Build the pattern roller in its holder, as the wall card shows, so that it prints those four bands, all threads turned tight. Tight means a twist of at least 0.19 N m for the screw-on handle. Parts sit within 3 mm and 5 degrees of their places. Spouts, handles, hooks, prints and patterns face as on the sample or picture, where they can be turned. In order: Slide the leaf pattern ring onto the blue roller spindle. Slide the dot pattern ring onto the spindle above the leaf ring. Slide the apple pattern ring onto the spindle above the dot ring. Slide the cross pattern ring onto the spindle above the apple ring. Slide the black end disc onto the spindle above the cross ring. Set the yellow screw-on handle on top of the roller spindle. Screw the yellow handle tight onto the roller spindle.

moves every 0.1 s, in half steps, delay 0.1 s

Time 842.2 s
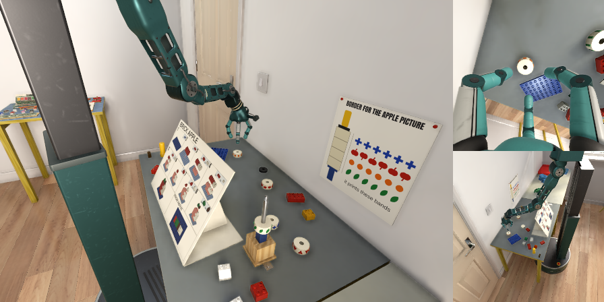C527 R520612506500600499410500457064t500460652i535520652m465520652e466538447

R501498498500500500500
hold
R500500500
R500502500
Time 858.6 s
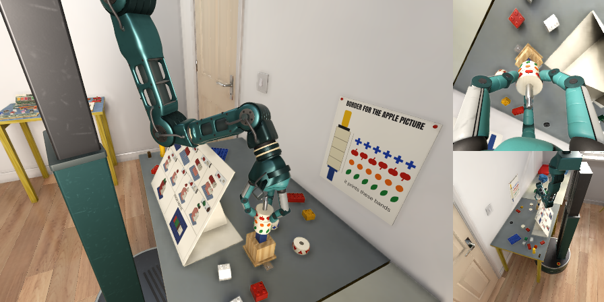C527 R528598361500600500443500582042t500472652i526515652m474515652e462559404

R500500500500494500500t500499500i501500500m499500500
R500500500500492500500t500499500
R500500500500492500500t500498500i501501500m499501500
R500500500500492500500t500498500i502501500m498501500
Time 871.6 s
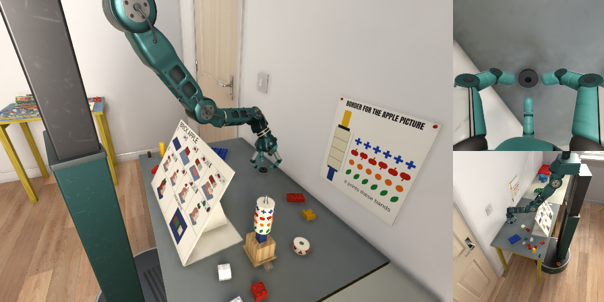C527 R548632472500600500411500546049t500467637i528516637m472516637e481556442

R501526498
R503530500
R501526498
R501516498
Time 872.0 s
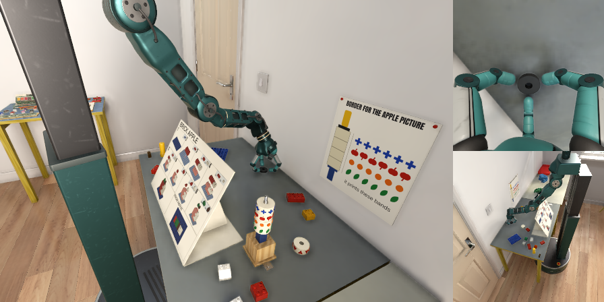C527 R548638472500600500411500546049t500467637i528516637m472516637e483555444

hold
hold
hold
R499500502500496500500t500505499i496498499m504498499
R499500502500494500500
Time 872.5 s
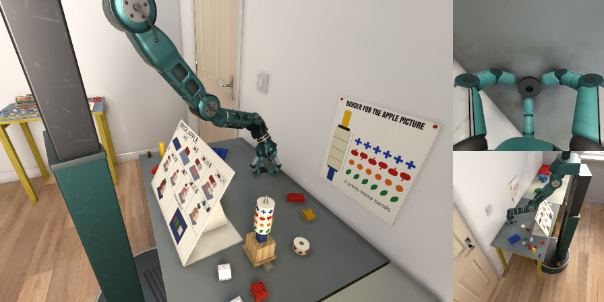C527 R549639471500600500411500546049t500467637i528516637m472516637e484554444

hold
Rt500504500i496497500m505497500
Rt500506500i496498500
Ri496498500m504498500
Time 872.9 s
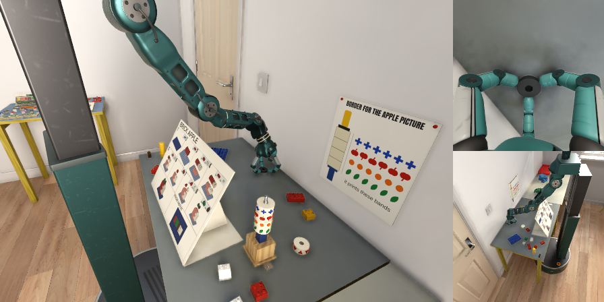C527 R548639472500600500410500543039t500472636i524514636m476514636e484554444

Rt500499499i499500499m501499499
Rt500502498i494497497m506497497
Rt500506496i490494494m510494494
R500492500t500509495i488493492m512493492e498494499
R500480500i488493493e498480499
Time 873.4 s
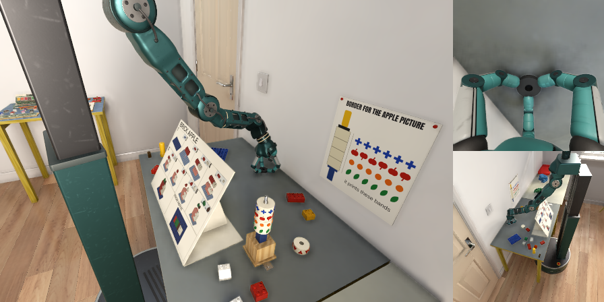C527 R549638472500600500410500544033t500475636i522513636m479512636e483554444

R500466500m511494493e500466500
R500454500e497462497
R498448499m511494494e494464495
R498454499e497462497
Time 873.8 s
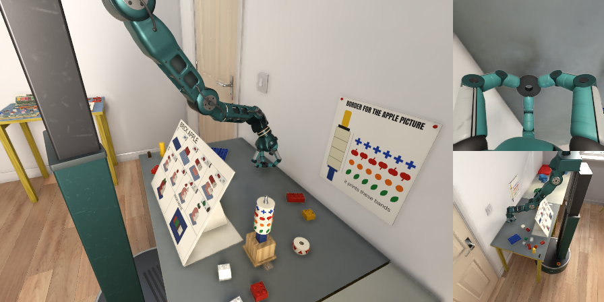C527 R549630472500600501410500544033t500475636i522513636m479512636e483548444

R500460500e500458500
R502460501e500460500
R501462498e500460500
R500462500e500460500
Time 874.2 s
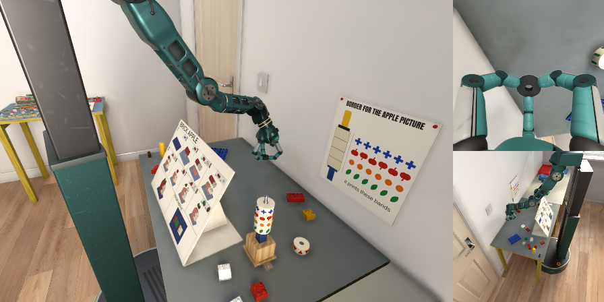C527 R549621472500600500410500543033t500475636i522513636m479512636e483540443

R500462500e500460500
R500460500e500462500
R500462500e500460500
R500466500e502458501
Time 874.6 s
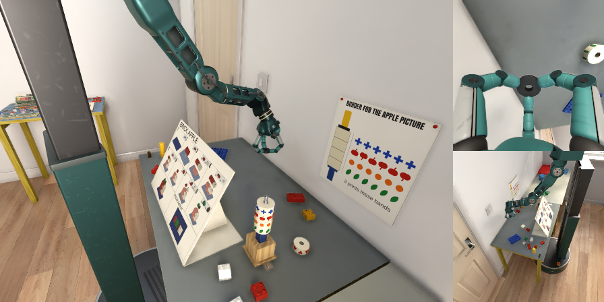C527 R549612472500600500410500544033t500475636i522513636m479512636e483531443

R500474500e506456505
R500488500e505472504
hold
R500500500
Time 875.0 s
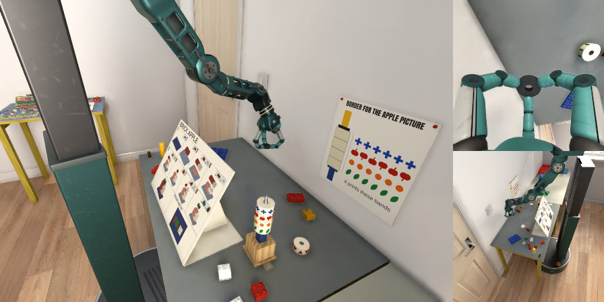C527 R549608472500600500410500543033t500475636i522513636m479512636e484523444

hold
hold
R497492479500502500500
R493486452500504500500
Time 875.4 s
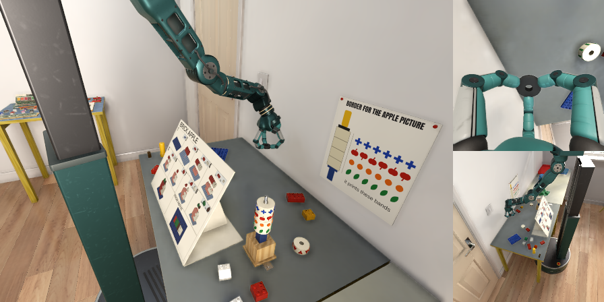C527 R548607470500600500410500544033t500475636i522513636m479512636e482524442

R487480427500506500500
R484474409500508500500
R483470401500510500500
R483470401500510500500
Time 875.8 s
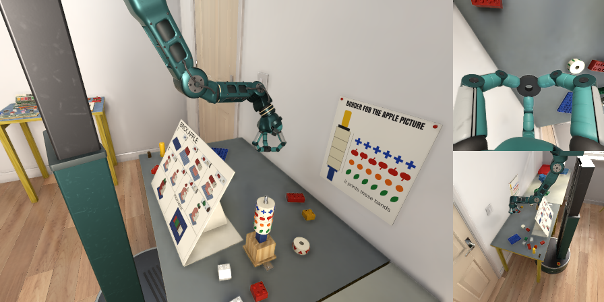C527 R545602451500600501413500549033t500475636i522513636m479512636e472533430

R485470402499510502500
R485472402497510500500
R486472400497510500500
R485472399500510500500
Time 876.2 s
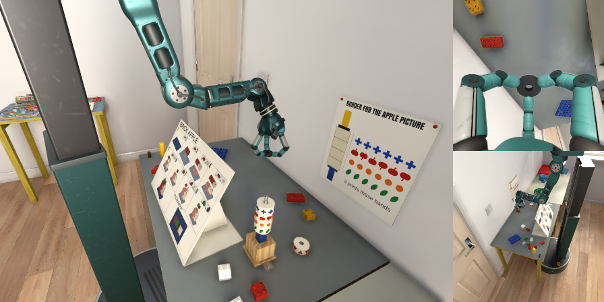C527 R542596432500600500417500555033t500475636i522513636m479512636e466536423

R483470401500510500500
R483472401499510502500
R483472401499510502500
R483472401497510500500
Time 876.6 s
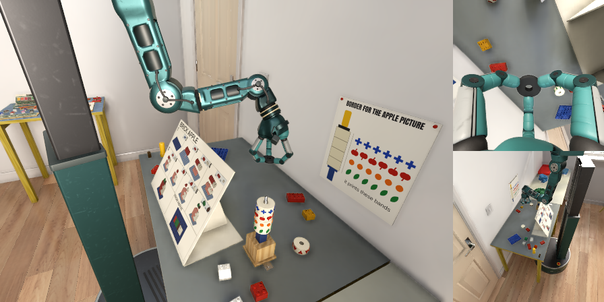C527 R539590410500600501421499561033t500475636i522513636m479512636e460538416

R483474401497510500500
R483474401499510502500
R482476399500510500500
R479480400500510500500
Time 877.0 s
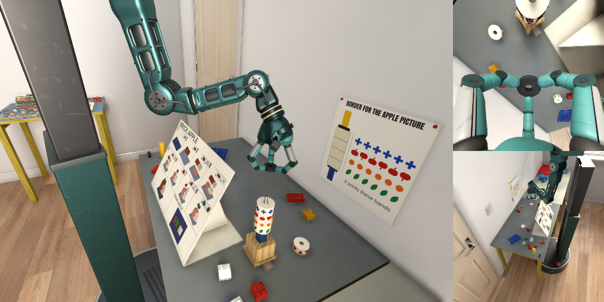C527 R535584388499600500426499567033t500475636i522513636m479512636e458538412

R478488401497510500500
R475496407497510500500
R476502426498508499500i489492493
R482504449498506499500
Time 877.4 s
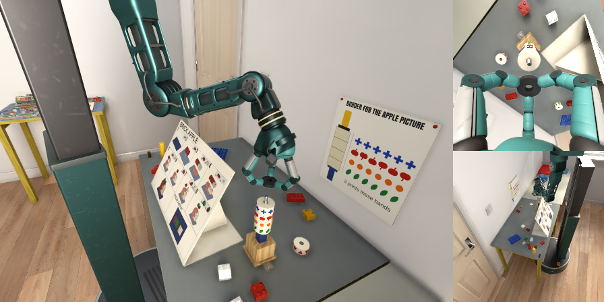C527 R529582365500600500432500573033t500475636i522513636m479512636e459538406

R492504475i489492493m510494494
R498500493i489492493
Ri489492493
Ri489492493
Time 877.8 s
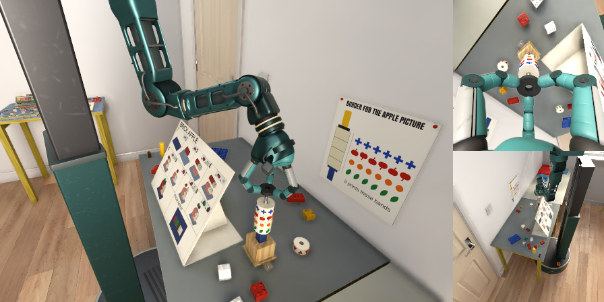C527 R528583362500600500432500574033t500475636i522513636m479512636e459537406

Ri489492493
Ri489492493
R500508500i489492493
R500518500i489492493
R500524500i489492493
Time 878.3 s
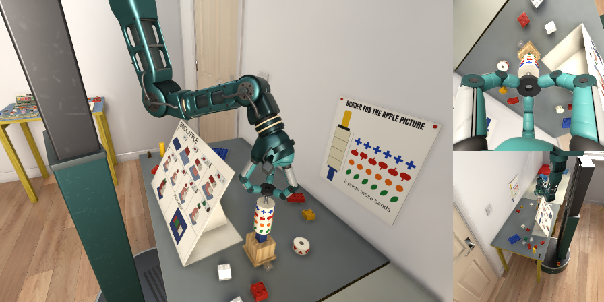C527 R528583362500600500432500574033t500475636i522513636m479512636e459537406

R500522500i489492493
R500520500i489492493
R500518500i489492493
R500518500i489492493
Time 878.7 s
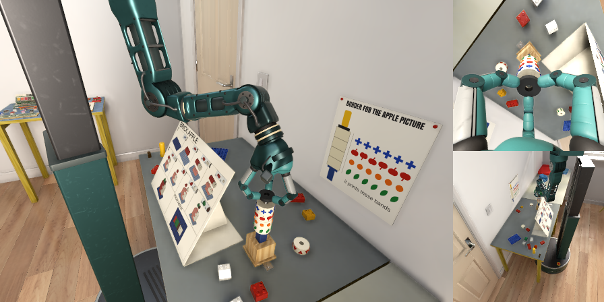C527 R528588362500600500432500574033t500475636i522513636m479512636e459538406

R500518500i489492493
R500514500i489492493
Ri489492493
Ri489492493
